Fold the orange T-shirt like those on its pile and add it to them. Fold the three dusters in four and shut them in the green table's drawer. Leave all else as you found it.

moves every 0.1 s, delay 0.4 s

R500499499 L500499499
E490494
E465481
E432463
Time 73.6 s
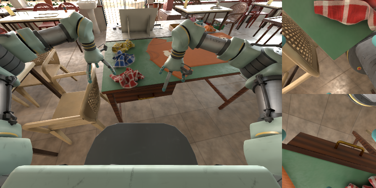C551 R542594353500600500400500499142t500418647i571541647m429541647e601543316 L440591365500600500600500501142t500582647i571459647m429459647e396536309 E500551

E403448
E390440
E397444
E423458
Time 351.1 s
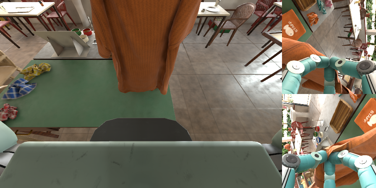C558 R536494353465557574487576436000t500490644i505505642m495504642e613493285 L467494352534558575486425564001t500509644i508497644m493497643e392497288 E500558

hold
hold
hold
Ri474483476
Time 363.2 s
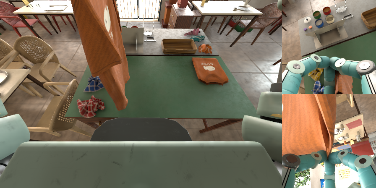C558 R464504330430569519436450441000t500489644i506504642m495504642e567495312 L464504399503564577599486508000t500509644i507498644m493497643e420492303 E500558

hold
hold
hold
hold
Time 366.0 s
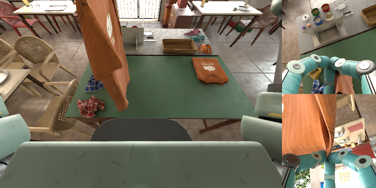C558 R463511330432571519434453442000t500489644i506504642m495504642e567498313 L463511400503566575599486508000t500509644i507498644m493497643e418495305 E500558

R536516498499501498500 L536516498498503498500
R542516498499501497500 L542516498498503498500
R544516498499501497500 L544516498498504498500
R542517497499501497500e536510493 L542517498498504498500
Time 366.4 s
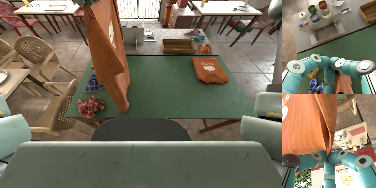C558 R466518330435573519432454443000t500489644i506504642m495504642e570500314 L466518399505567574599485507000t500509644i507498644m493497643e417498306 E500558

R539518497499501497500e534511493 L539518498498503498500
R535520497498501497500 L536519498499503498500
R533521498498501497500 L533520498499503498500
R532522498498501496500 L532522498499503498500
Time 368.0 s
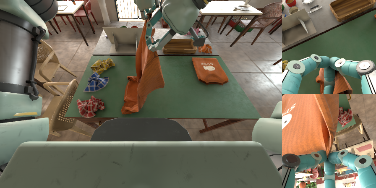C558 R511547330445582517425460448000t500489644i506504642m495504642e609518306 L511547400520571567597477496000t500508644i507498644m493497643e441512320 E500558

R528531498498501497500 L528531498499503498500
R528532498499501496500 L529532498499503498500
R528532498499500496500 L528532498499502498500
R524527498499500497500 L524527498499502498500
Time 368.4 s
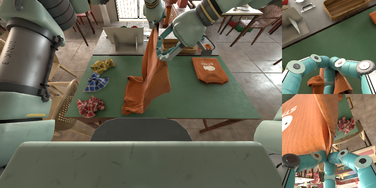C558 R521557330448584515423462449000t500489644i506504642m495504642e617524302 L521557400523572566597475493000t500508644i507498644m493497643e448518323 E500558

R519522498 L518521497
R510513498499500498500 L510513498
hold
R500500498500500499500
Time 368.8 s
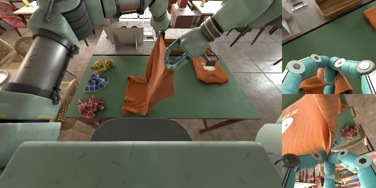C558 R531568330451586514421464450000t500489644i506504642m495504642e624531297 L531568400527572564596473491000t500508643i507498644m493497643e455525325 E500558

hold
R499498499
hold
hold
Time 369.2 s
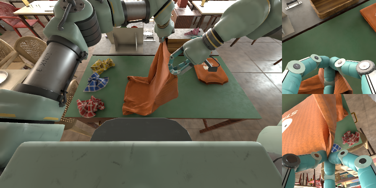C558 R536574330453587513421465450000t500489644i506504642m495504642e626534294 L536574400528572563595472490000t500508643i507498644m493497643e458529326 E500558

hold
R497499499 L497498498
R496499499
hold
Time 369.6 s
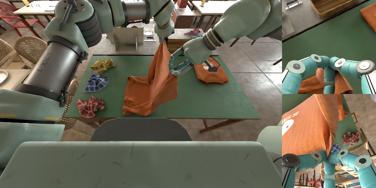C558 R536574330453587513421465450000t500489644i506504642m495504642e627534294 L536574400528572563595472490000t500508643i507498644m493497643e459529326 E500558

hold
hold
hold
hold
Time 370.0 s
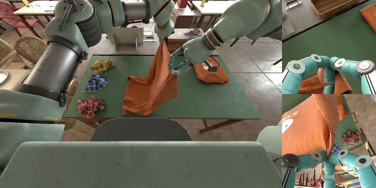C558 R536574330453587513421465450000t500489644i506504642m495504642e626534294 L536574400528572563595472490000t500508643i507498644m493497643e458529326 E500558

hold
hold
hold
hold
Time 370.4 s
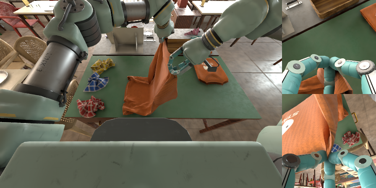C558 R536574330453587513421465450000t500489644i506504642m495504642e626534294 L536574400528572563595472490000t500508643i507498644m493497643e458529326 E500558

hold
hold
hold
hold
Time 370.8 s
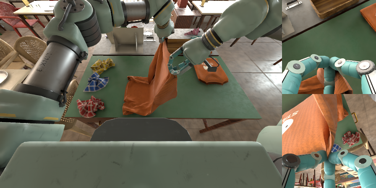C558 R536574330453587513421465450000t500489644i506504642m495504642e626534294 L536574400528572563595472490000t500508643i507498644m493497643e458529326 E500558

hold
hold
hold
hold
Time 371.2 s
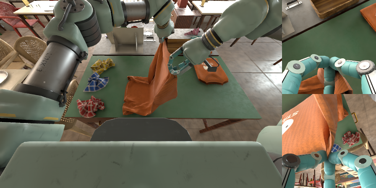C558 R536574330453587513421465450000t500489644i506504642m495504642e626534294 L536574400528572563595472490000t500508643i507498644m493497643e458529326 E500558

hold
hold
hold
hold
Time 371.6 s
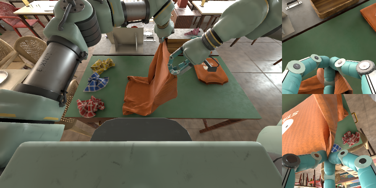C558 R536574330453587513421465450000t500489644i506504642m495504642e626534294 L536574400528572563595472490000t500508643i507498644m493497643e458529326 E500558

L498498498
R498498498
R497498498 L497498498 B500499500
R496498498 L496498498 B500498500
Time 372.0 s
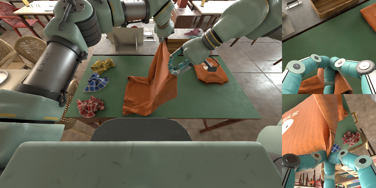C558 R536574330453587513421465450000t500489644i506504642m495504642e626534294 L536574400528572563595472490000t500508643i507498644m493497643e458529326 E500558

R496498499 L495498498 B500497500
R495499499 L495499498 B500496500
R494499499 L494499498 B500495500
R493499498 L493499498 B500495500
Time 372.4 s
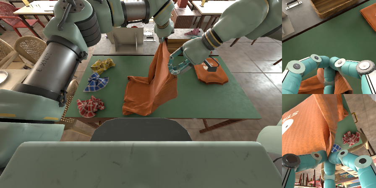C558 R536574330453587513421465450000t500489644i506504642m495504642e626534294 L536574400528572563595472490000t500508643i507498644m493497643e458529326 E500558

R492498498e495496505 L491498498 B500495500
R490498498 L490498498 B500494500
R489498498 L489498498 B500493500
R489499498 L489498498 B500492500
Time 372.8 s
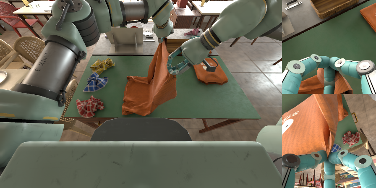C558 R534574330453587513421465450000t500489644i506504642m495504642e626534295 L535574400528572563595472490000t500508643i507498644m493497643e457529326 E500558

R489499499 L489498499 B500492500
R488499499 L488499498 B500491500
R487498499 L487499498 B500491500
R486498498 L485499498 B500490500
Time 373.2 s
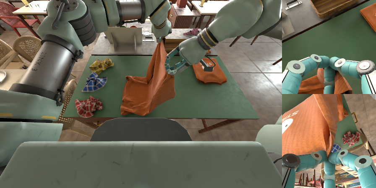C558 R532574330453587513421465450000t500489644i506504642m495504642e624532297 L532574399528572563595471490000t500508643i507498644m493497643e454529326 E500558

R485498498 L485498498 B500489500
R484499498 L484498498 B500488500
R484499498 L484498499 B501488500
R484499498 L483499498 B501488499
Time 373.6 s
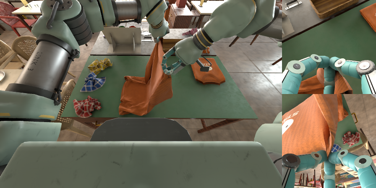C558 R528574330453587513421465450000t500489644i506504642m495504642e621532300 L528574399528572563595472490000t500508643i507498644m493497643e451528326 E500558

R482499499 L482499499 B500487499
R481499499 L481499498 B500487500
R481498498 L481498498 B500486500
R481498498 L480498498 B500486500
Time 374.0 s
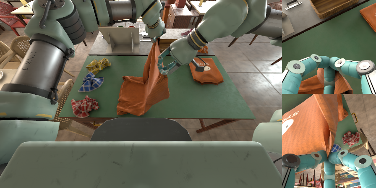C558 R524574330453587513421465450000t500489644i506504642m495504642e618531303 L524574399528572563595472490000t500508643i507498644m493497643e446528326 E500558

R480498498 L479498498 B500485500
R480499498 L479498498 B500485500
R479499498 L479498498 B500484500
R478499498 L479499498 B500484500
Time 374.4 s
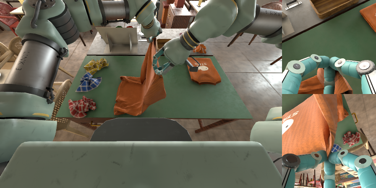C558 R518574330453587513421465450000t500489644i506504642m495504642e614531307 L518574399528572563595472490000t500508643i507498644m493497643e441528326 E500558

R478498498 L478498498 B500484500
R478498498 L477499498 B500484500
R477498498 L476498498 B500483500
R477499498e478497512 L477499498 B500483500
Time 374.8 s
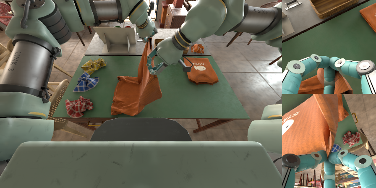C558 R512574330453587513421465450000t500489644i506504642m495504642e608530311 L512574399528572563595471490000t500508643i507498644m493497643e435528325 E500558

R477499499e479495511 L477498498 B500483500
R477499499 L477498498 B501482499
R476499498 L476499498 B501482499
R477499498 L477499499 B500482500
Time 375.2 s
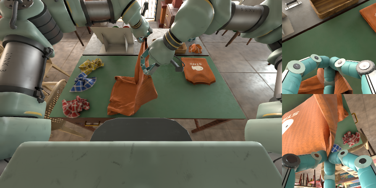C558 R505574329453587513421465450000t500489644i506504642m495504642e602529315 L505574399528572563595471490000t500508643i507498644m493497643e429528324 E500558

R477499498 L477499499 B500482500
R476498497 L476498498 B500482500
R476498497 L476498497 B500482500
R476498498 L476498498 B500482500
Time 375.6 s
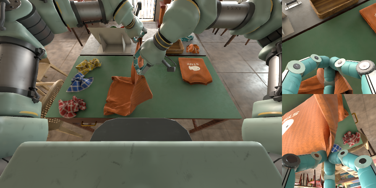C558 R498574330453587513421465450000t500489644i506504642m495504642e595527318 L498574399528572563595471490000t500508643i507498644m493497643e422528322 E500558

R477499498 L476498498 B500482500
R477499499 L477499498 B500482500
R477499499 L476499498 B500482500
R477499498 L477499498 B500482500
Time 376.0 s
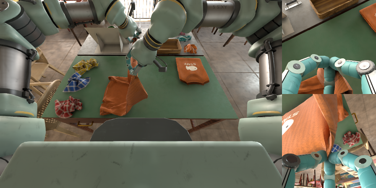C558 R490574329453587513421465450000t500489644i506504642m495504642e588526321 L490574399528572563595471490000t500508643i507498644m493497643e416529320 E500558

R477499498 L477498498 B500482500
R477499498 L477498498 B500482500
R478498498 L478498498 B500482499
R478498498 L478498498 B500483499
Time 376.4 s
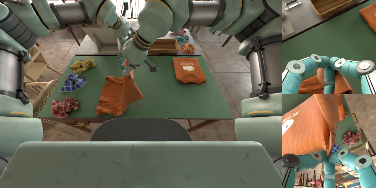C558 R483574329453587513421465450000t500489644i506504642m495504642e580526323 L482574398528572563595471490000t500508643i507498644m493497643e410529318 E500558

R479498498 L479499498 B501483500
R478498498 L478499498500499500500 B501483500
R479499499 L478499499 B500483500
R480499498 L479499499 B500484500
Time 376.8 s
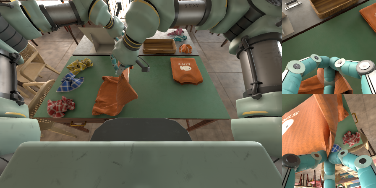C558 R475574329453587513421465450000t500489644i506504642m495504642e572526325 L475574398528572563595471490000t500508643i507498644m493497643e404530315 E500558

R481498497 L480498497 B500484500
R481498497 L481498497 B500484500
R481498498 L482498498 B500485500
R482499498 L482498498 B500485500
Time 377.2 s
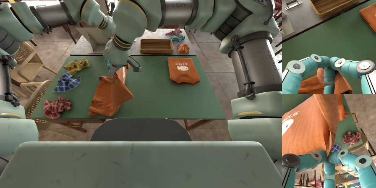C558 R468574329453587513421465450000t500489644i506504642m495504642e565525326 L467574398528572563595471491000t500508643i507498644m493497643e399531312 E500558

R482499499 L482498499 B500486500
R483499498500499500500 L482499499 B500486500
R484498498 L484498498 B500486500
R484499498 L484499498 B500487500
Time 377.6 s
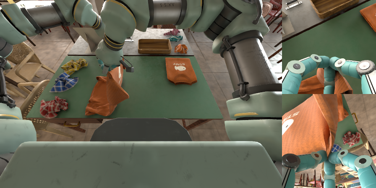C558 R461574329453587513421465450000t500489644i506504642m495504642e558525327 L461574398528572563595471491000t500508643i507498644m493497643e395532309 E500558

R485498498 L485498498 B500488500
R485499498 L485498498 B500488499
R485499498 L485498498 B500488500
R488498498 L487498498 B501489500
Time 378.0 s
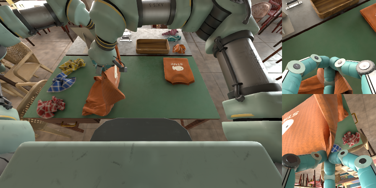C558 R455574328453588513421465450000t500489644i506504642m495504642e553525326 L455574398528572563595471491000t500508643i507498644m493497643e392532307 E500558

R489498498 L488498498 B501490500
R489498499 L489499499 B500490500
R489499499 L490499499 B500491500
R490498498 L490498498 B500492500
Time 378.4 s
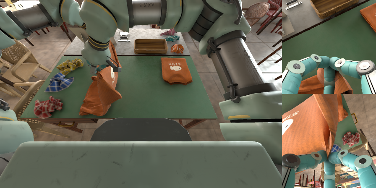C558 R450574328453588513421465450000t500489644i506504642m495504642e547525326 L449574398528572563595471491000t500508643i507498644m493497643e389533305 E500558

R491498498 L491498497 B500493500
R491499498e491499498 L491498498 B500493500
R492499498 L493498498 B500493500
R494499499 L494498499 B500494500
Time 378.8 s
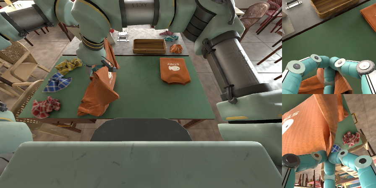C558 R446574328453588513421465450000t500489644i506504642m495504642e543525325 L445574398528572563595471491000t500508643i507498644m493497643e387533303 E500558

R496498499 L495498498 B500495500
R496498498 L495498498 B500496500
R496498498 L495499498 B500496500
R496499498
